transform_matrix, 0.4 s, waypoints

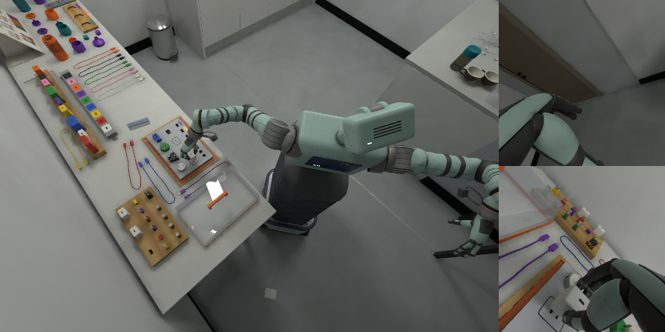R 134 -597 84, 1 0 -100, 79 -62 1, 22, tips 13 21 104, 20 56 105, 4 55 105. L 351 370 306, 0 0 -100, -100 0 0, 81, tips 13 10 103, 18 -89 104, 3 -90 105. Base. Camera 591 -296 1019, -44 -3 -90, -18 98 6
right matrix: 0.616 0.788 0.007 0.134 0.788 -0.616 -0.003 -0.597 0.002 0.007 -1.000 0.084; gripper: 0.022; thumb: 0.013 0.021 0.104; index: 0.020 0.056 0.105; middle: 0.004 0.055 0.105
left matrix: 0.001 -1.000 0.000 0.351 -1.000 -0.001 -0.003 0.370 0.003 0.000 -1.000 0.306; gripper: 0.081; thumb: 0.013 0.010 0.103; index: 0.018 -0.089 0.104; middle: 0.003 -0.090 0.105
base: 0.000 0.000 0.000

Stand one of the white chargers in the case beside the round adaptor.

right matrix: 0.616 0.788 -0.001 0.134 0.788 -0.616 -0.002 -0.597 -0.003 0.001 -1.000 0.081; gripper: 0.007; thumb: 0.014 0.047 0.095; index: 0.018 0.043 0.101; middle: 0.004 0.042 0.100
